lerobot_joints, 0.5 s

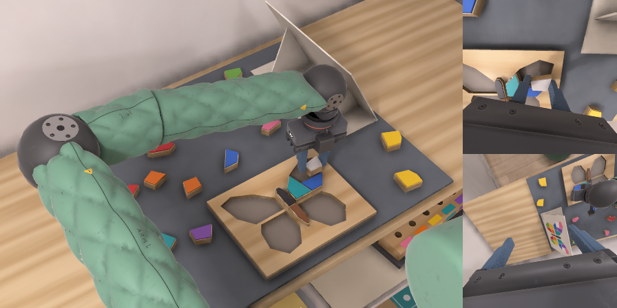R joints -19 131 33 106 129 -86 33, 666 -391 430, 0 0 -100, 0 100 0, 110. L joints 98 12 -102 104 -86 78 84, 643 -169 60, 0 0 -100, -11 -99 0, 37. Torso joints 562. Camera -71 392 1092, 59 -31 -75, -46 -89 0
{"right_j1.pos": -18.8, "right_j2.pos": 131.3, "right_j3.pos": 32.5, "right_j4.pos": 105.8, "right_j5.pos": 128.9, "right_j6.pos": -86.2, "right_j7.pos": 33.1, "right_grip.pos": 100, "left_j1.pos": 97.9, "left_j2.pos": 12.4, "left_j3.pos": -102.5, "left_j4.pos": 104.5, "left_j5.pos": -85.6, "left_j6.pos": 77.6, "left_j7.pos": 84.5, "left_grip.pos": 34, "t1.pos": 561.9}

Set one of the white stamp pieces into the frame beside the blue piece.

{"right_j1.pos": -18.8, "right_j2.pos": 131.3, "right_j3.pos": 32.5, "right_j4.pos": 105.8, "right_j5.pos": 128.9, "right_j6.pos": -86.2, "right_j7.pos": 33.1, "right_grip.pos": 100, "left_j1.pos": 97.2, "left_j2.pos": 12.3, "left_j3.pos": -103.0, "left_j4.pos": 104.3, "left_j5.pos": -86.4, "left_j6.pos": 77.1, "left_j7.pos": 84.6, "left_grip.pos": 30, "t1.pos": 561.9}
